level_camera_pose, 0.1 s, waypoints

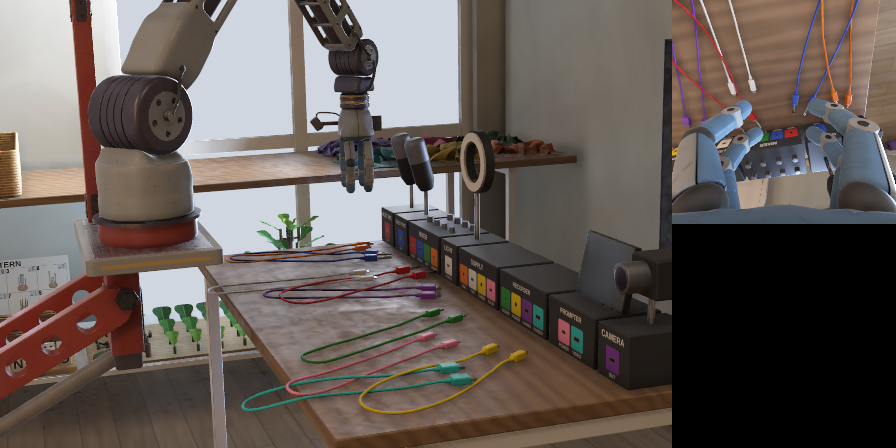R 31 354 2161, 0 100 0, -11 0 99, 63, tips 18 -44 147, 18 35 147, -18 35 147, -18 -35 147. Base. Camera 527, -1 20 98, 100 3 0
R508588790500600500489500599063t500500500i500500500m500500500r500500500 B500500500

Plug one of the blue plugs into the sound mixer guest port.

R508604796500600501494499600037t500516500i500488500m500488500r500512500
